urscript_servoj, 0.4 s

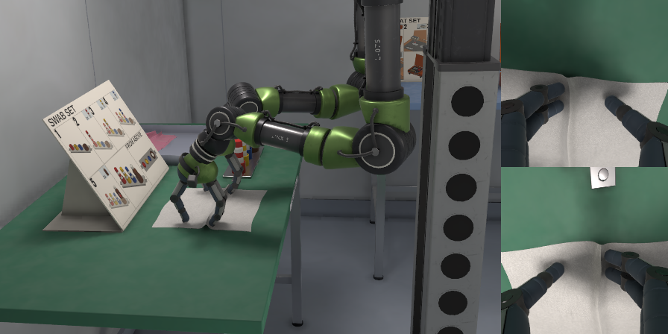R joints -26 -11 108 -21 -62 -147, 439 -89 19, 2 0 -100, -100 5 -2, 48, tips 0 -33 146, 12 32 147, -12 32 146. L joints -21 -11 109 -14 -58 -159, 450 108 20, 3 0 -100, 100 -5 3, 48, tips 0 33 145, 12 -32 147, -12 -32 146. Torso joints 666. Base. Camera 144 1398 595, 13 -93 -33, -99 -13 -4
servoj([-0.4492, -0.1833, 1.8885, -0.3698, -1.0749, -2.5721]) # right
rq_move(158) # right
set_thumb([0.000, -0.033, 0.146]) # right
set_index([0.012, 0.032, 0.147]) # right
set_middle([-0.012, 0.032, 0.146]) # right
servoj([-0.3623, -0.1885, 1.8938, -0.2497, -1.0139, -2.7706]) # left
rq_move(158) # left
set_thumb([0.000, 0.033, 0.145]) # left
set_index([0.012, -0.032, 0.147]) # left
set_middle([-0.012, -0.032, 0.146]) # left
set_torso([0.666])
set_base([0.000, 0.000, 0.0000])

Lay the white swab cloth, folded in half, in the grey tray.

servoj([-0.4395, -0.1738, 1.8819, -0.3395, -1.1017, -2.5921]) # right
rq_move(187) # right
set_thumb([0.000, -0.025, 0.146]) # right
set_index([0.012, 0.024, 0.147]) # right
set_middle([-0.012, 0.024, 0.146]) # right
servoj([-0.3599, -0.1761, 1.8841, -0.2344, -1.0497, -2.7826]) # left
rq_move(189) # left
set_thumb([0.000, 0.025, 0.146]) # left
set_index([0.012, -0.022, 0.147]) # left
set_middle([-0.012, -0.024, 0.147]) # left
